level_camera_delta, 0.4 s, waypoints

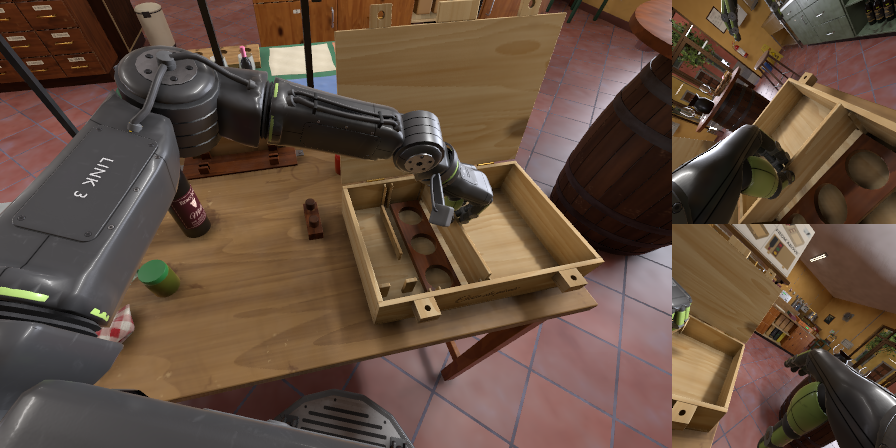R 500 300 225, 3 91 41, 5 -41 91, 96, tips 15 -12 123, 21 106 124, 4 106 125, -13 107 122, -28 104 102. L 224 433 352, 6 98 17, -100 6 -3, 0, tips 15 -39 124, 22 -55 126, 4 -53 126, -13 -51 121, -28 -50 110. Base. Head 10 52. Camera 527, 0 79 61, 100 0 0

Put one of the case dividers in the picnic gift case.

Rt500500500i500500500r500500500 L500511500500500500500t495469484i497525488m500506497r501505497l500500500
